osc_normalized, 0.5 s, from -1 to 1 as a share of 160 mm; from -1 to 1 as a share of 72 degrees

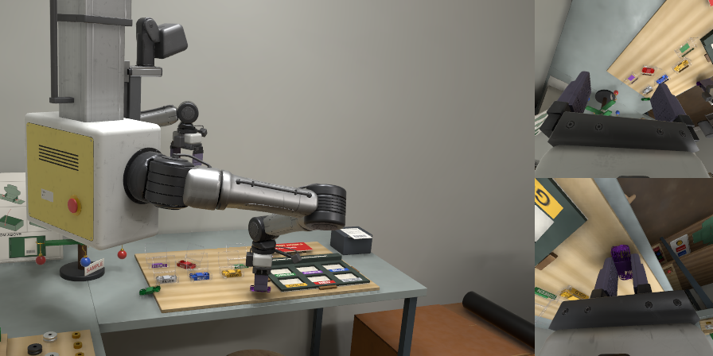R 457 -187 809, 0 0 -100, -80 -60 1, 24. L 585 272 1085, 0 0 -100, 0 -100 0, 94. Base. Camera -846 -1172 1493, 78 59 -22, 61 -79 7

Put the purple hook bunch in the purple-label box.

[-0.063, 0.415, 0.369, 0.000, -0.005, 0.087, 0.56, 0.000, 0.000, 0.000, 0.000, 0.000, 0.000, -1.00, 0.000, 0.000, 0.000]
